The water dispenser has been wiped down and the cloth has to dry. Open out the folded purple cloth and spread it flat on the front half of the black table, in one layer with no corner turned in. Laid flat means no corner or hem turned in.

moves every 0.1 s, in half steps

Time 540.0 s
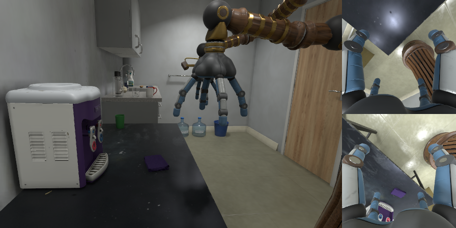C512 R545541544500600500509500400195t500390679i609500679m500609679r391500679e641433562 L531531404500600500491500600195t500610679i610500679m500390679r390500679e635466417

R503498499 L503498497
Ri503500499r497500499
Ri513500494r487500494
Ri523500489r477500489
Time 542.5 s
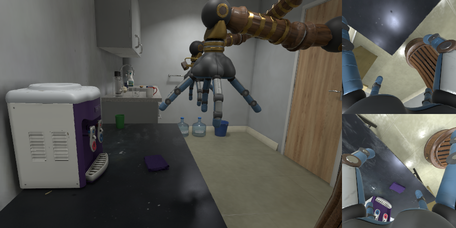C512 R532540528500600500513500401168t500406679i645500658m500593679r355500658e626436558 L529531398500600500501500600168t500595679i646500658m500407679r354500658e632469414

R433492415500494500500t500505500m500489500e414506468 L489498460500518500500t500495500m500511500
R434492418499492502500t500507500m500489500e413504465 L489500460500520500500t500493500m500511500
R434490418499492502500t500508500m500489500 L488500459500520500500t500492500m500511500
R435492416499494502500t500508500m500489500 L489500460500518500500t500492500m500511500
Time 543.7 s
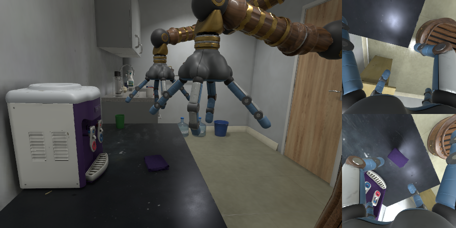C512 R485536474501600500528499404097t500435679i645500658m500552679r355500658e573437523 L519532372500600500544500590097t500565679i646500658m500449679r354500658e619475399

R453494439t500512500m500487500e449494433 L492500470500514500500t500488500m500513500
R482494472501498503500t500513500m500487500e476492470 L498500486t500487500m500513500
Rt500513499m500488499 Lt500487500m500507500
R506496505t500513499m500493499 Lt500487500m500506500
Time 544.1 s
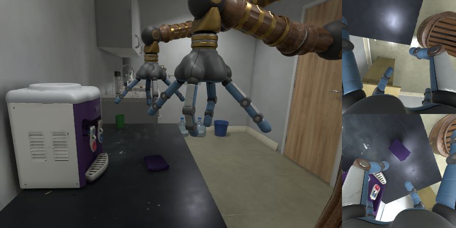C512 R478536466501600500530500405066t500451679i645500658m500537679r355500657e566436515 L517532368501600500550500587067t500549679i646500658m500463679r354500658e617475397

Rt500513500m500496500 Lt500487500m500504500
Rt500511500m500498500 L503500497t500490499m500502499
R501498494t500501499i500500501m500494498r500500501 Lt500493497i498500502m500512495r502500502
Rt500501500i501500500m500499500r499500500 L503500493t500497500i501500500m500501500r499500500
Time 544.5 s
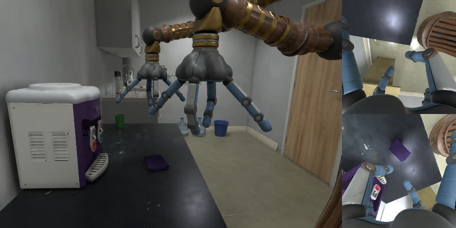C512 R479536466500600500530500405049t500464679i646500657m500532679r354500657e567436515 L518532368500600500549500587048t500536678i646500658m500468678r354500658e618476397

R504496495t500502500m500497499 Lt500497499i499500500m500504499r501500500
Rt500512497i496500504m500487495r504500504 Lt500490497i497500503m500512495r503500503
Rt500501500i499500501m500502500r501500501 L504498500t500499501i500500499m500497501r500500499
Rt500501500m500501500 Lt500499500i503500498m500501500r497500498
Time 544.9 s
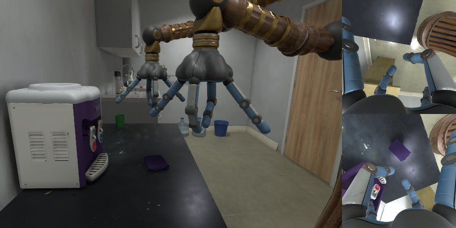C512 R479535466500600500530500405035t500470677i644500659m500524676r356500659e567436516 L518532368500600500549500587032t500529676i642500661m500477675r358500661e618476397

Rt500497502i502500498m500509503 Lt500504503i504500496m500490504r496500496
R502504496r499500499e493506490 L502504496t500502501e491498505
R502514496e493516490 L502514496i501500499r499500499e491508505
R503524499i502500498e495528491 L503526499e493524501
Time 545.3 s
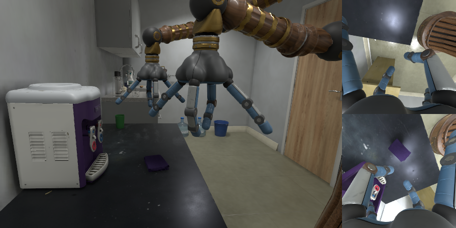C512 R479537466500600500530500405046t500467679i644500659m500532678r355500659e566437516 L518533368500600500550500587045t500533679i646500657m500468679r354500657e617477397

R503534499e497538492 L503536499e494534499
R503542499r498500498e496546489 L503544499e495540498
R503550497e497550488 L503552497e497542497
R503546497e496546489 L503548497e496540498
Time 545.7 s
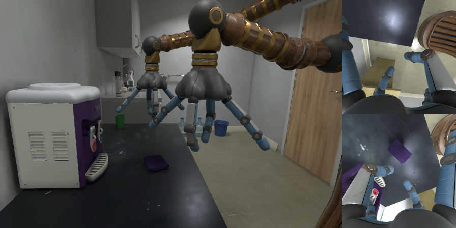C512 R479547466500600500530500405046t500467679i644500659m500533679r356500659e567447515 L518544368500600500549500587046t500533679i646500657m500467679r354500657e618486397

R503538497e495542491 L503540497e494538499
R503536499r497500497e496542494 L503536499e493536501
R503538499e497544492 L503538499e494538499
R503538499e495542491 L503540499e494538499
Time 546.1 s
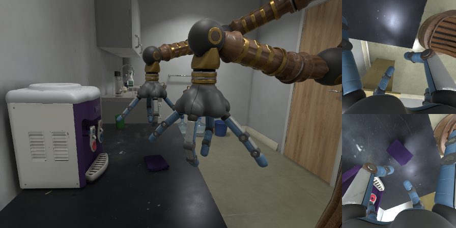C512 R479557466500600500530500405046t500467679i644500659m500533679r356500660e567456515 L518553368500600500549500587046t500533679i646500657m500467679r354500657e618495397

R503540497e495542491 L503540497e494538499
R503536497e496542494 L503538497e494538499
R503536497e496542494 L503538499e494538499
R503540499e495544491 L501540498e494538499
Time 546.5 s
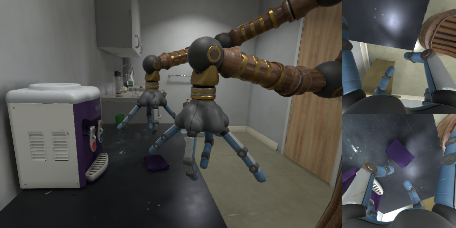C512 R479566466500600500530500405046t500467679i644500659m500533679r356500660e567465515 L518562368500600500549500587046t500533679i646500657m500467679r354500657e618504397

R503540499e495544491 L501540498e494538499
R501538498e495542491 L503540497e494538499
R503536499e497542492 L503538499e496538500
R503538497e497542492 L503538499e496538500
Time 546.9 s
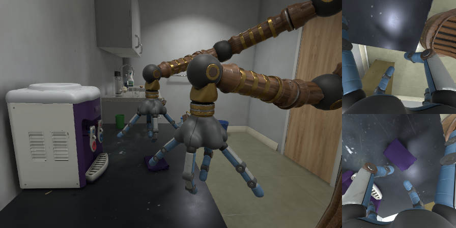C512 R479575466500600500530500405046t500467679i644500659m500533679r356500660e567474515 L518571368500600500549500587046t500533679i646500657m500467679r354500657e618513397

R503536497e496542494 L503538497e494538499
R503534499e496540494 L503536497e493538501
R503526499e495536498 L501528498e492534503
R503516499e495524496 L503516499e492522503
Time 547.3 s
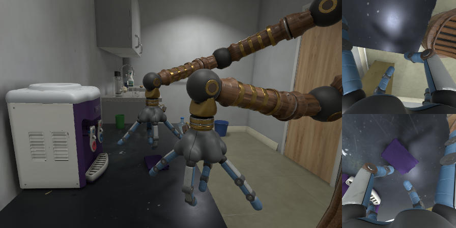C512 R479583466500600500530500405046t500467679i644500659m500533679r356500660e567483516 L518579367500600500549500587046t500533679i646500657m500467679r354500657e618522397

L503506499
hold
hold
hold
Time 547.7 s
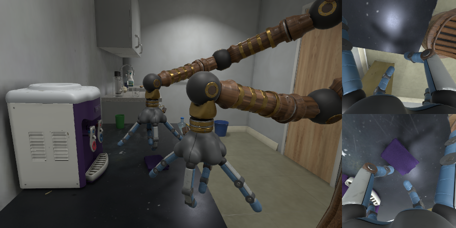C512 R479583466500600500530500405046t500467679i644500659m500533679r356500660e566484516 L518580368500600500549500587046t500533679i646500657m500467679r354500657e617523397

hold
R507524494
R514550489
R521572483
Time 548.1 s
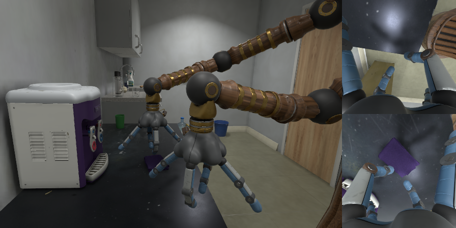C512 R480589465500600500530500405046t500467679i644500659m500533679r356500660e567487514 L518580368500600500549500587046t500533679i646500657m500467679r354500657e617523397

R523578484
R519560487
R512534492
R506512496e496504489
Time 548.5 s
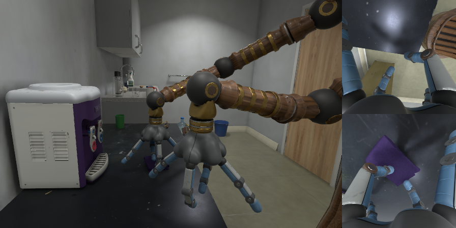C512 R483603463500600500530500405046t500467679i644500659m500533679r356500660e569494510 L518580368500600500549500587046t500533679i646500657m500467679r354500657e617523397

Re494498493
hold
R503498499
hold
R503500499
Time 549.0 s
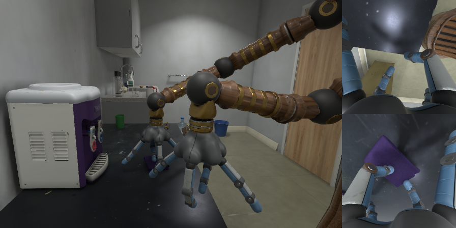C512 R483603463500600500530500405046t500467679i644500659m500533679r356500660e569494510 L518580368500600500549500587046t500533679i646500657m500467679r354500657e617523397

R501504498
R501506498
R503508499
R503510497
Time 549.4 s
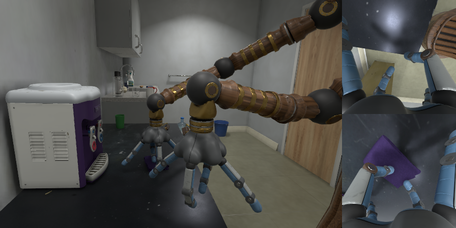C512 R483605463500600500530500405046t500467679i644500659m500533679r356500660e569494509 L518580368500600500549500587046t500533679i646500657m500467679r354500657e617523397

R503498499
Rm500500501
hold
hold
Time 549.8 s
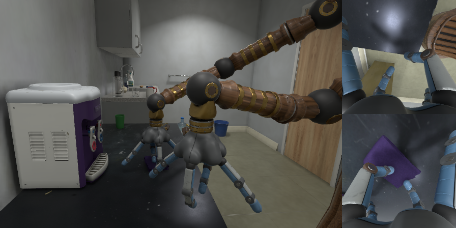C512 R483605463500600500530500405045t500468678i644500659m500533679r356500660e569495509 L518580368501600500549500587046t500533679i646500657m500467679r354500657e617523397

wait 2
R503500497t500499501
R503502497
R504506495
R506506483
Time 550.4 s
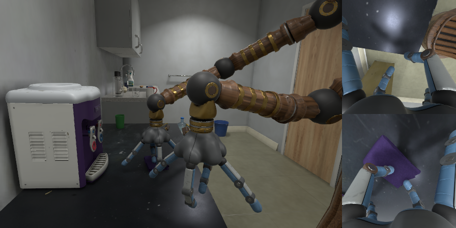C512 R483605462500600500530500405045t500467679i644500659m500532679r356500660e569495509 L518580368500600500549500587046t500533679i646500657m500467679r354500657e617523397

R507504466
R512504444
R515504428m499503501
R515504423e483506459
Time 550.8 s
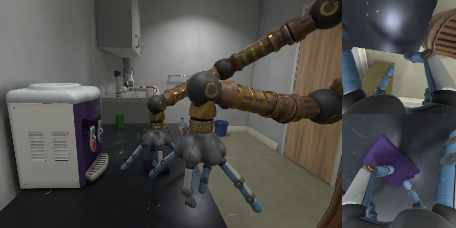C512 R485605451500600500530501405045t500466679i644500659m500531678r356500660e567496505 L518580368500600500549500587046t500533679i646500657m500467679r354500657e617523397

R516504422t500501500e482504457
R515504423m500504501e485508456
R518504422e486508454
R518504422m500504501e487508452
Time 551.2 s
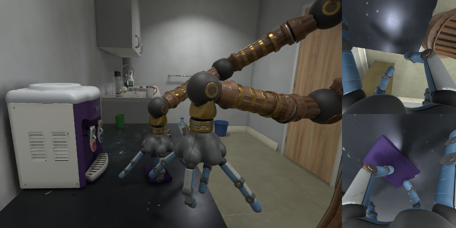C512 R487605435500600501530501405045t500467679i644500659m500532678r356500660e563496497 L518580368500600500549500587046t500533679i646500657m500467679r354500657e617523397

R516504426e487508452
R512504440m500504501
R510504454t500501499
R507504475m500504502
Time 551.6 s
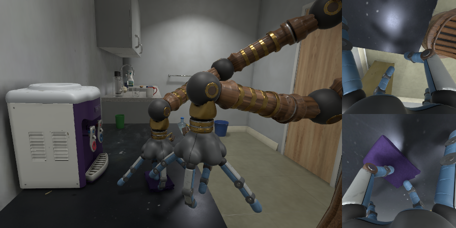C512 R489605423500600501530501405045t500468679i644500659m500533678r356500660e561497489 L518580367500600500549500587046t500533679i646500657m500467679r354500657e617523397

hold
hold
R504498495t500502500i502500498m500499500r498500498
R504494495t500505498i499500501m500494497r501500500
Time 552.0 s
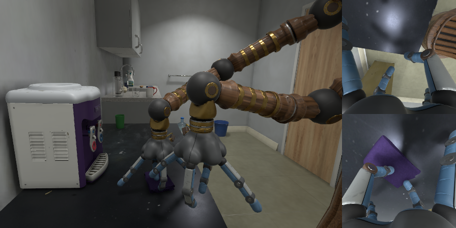C512 R489604423500600500530500405044t500468678i644500660m500532678r357500660e561497489 L518580368500600500549500587046t500533679i646500657m500467679r354500657e617523397

Rt500507498i494500505m500490496r505500505
Rt500504498i491500507m500493497r508500506
Rt500501500i491500507m500498500r506500505
Rr506500504
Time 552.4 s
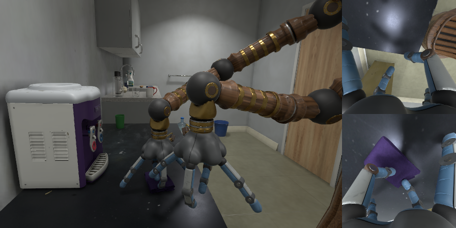C512 R489604423500600500530500405033t500473677i635500667m500525676r365500667e561497489 L518580368500600500549500587046t500533679i646500657m500467679r354500657e617523397

Rt500498501i496500502m500503502
Rt500498501i500500499r500500499
Ri502500498m500503501r499500499
R504498502m500503501r496500497
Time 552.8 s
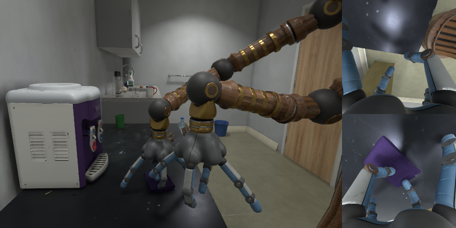C512 R489604423500600500530500405037t500472677i634500667m500528677r367500668e561497489 L518580368500600500549500587046t500533679i646500657m500467679r354500657e617523397

Rt500498501i504500497r495500497
Ri505500497m500502501r494500496
Ri505500496r495500496
Ri504500497r497500497
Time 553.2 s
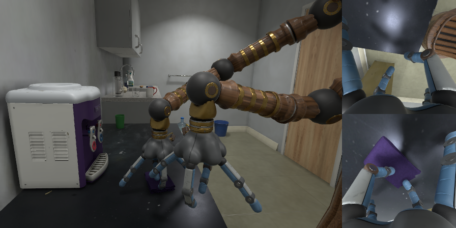C512 R489604423500600500530500405039t500471678i639500663m500529678r361500663e561497490 L518580368500600500549500587046t500533679i646500657m500467679r354500657e617523397

Ri503500498r497500497
R501498498i503500498r497500498
Ri502500498r497500498
Ri501500499
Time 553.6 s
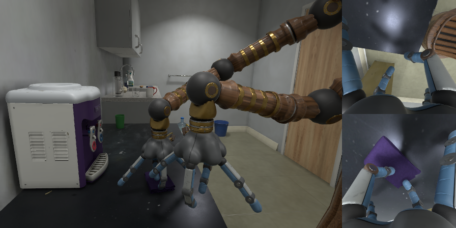C512 R489604423500600500530500405039t500471678i642500661m500529678r357500660e561497490 L518580368500600500549500587046t500533679i646500657m500467679r354500657e617523397

R503498499i501500499r499500499
hold
hold
Rt500504499m500494498r498500498
Rt500512494i499500500m500482491r501500500
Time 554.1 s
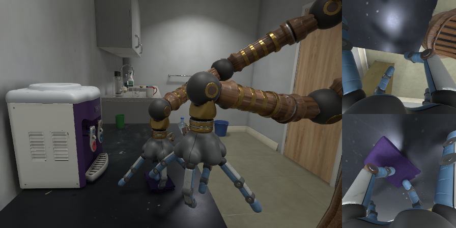C512 R489604423500600500530500405035t500472677i641500662m500527677r359500662e561497490 L518580368500600500549500587046t500533679i646500657m500467679r354500657e617523397

Rt500520489i496500503m500471483r504500503
Rt500520489i494500505m500472483r506500505
Rt500512494i495500504m500483490r505500504
Ri496500503m500491496r504500503
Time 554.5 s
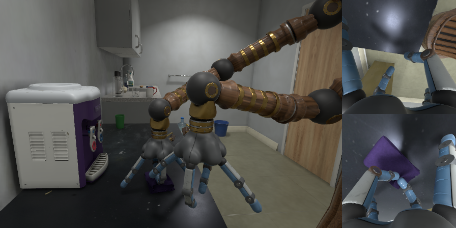C512 R489604423500600500530500405000t500487670i633500668m500507667r367500668e561497490 L518580368500600500549500587046t500533679i646500657m500467679r354500657e617523397

Rt500508497m500490495
Rt500511495i497500502m500488494r503500502
Rt500515494m500485493
Rt500516493m500483492
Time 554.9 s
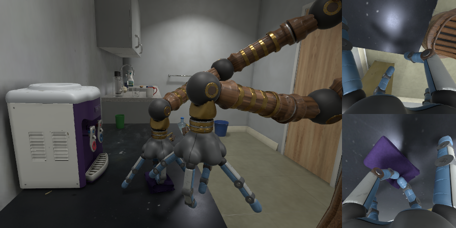C512 R489604423500600500530500405000t500487674i630500671m500506669r370500671e561497490 L518580368500600500549500587046t500533679i646500657m500467679r354500657e617523397

R503494499t500519491i499500500m500481490r501500500
R503476499t500520489i499500501m500479488r501500501
R502454501t500521487i497500501m500478485r503500501
R499434506t500522486i496500502m500476483r504500502e488468521
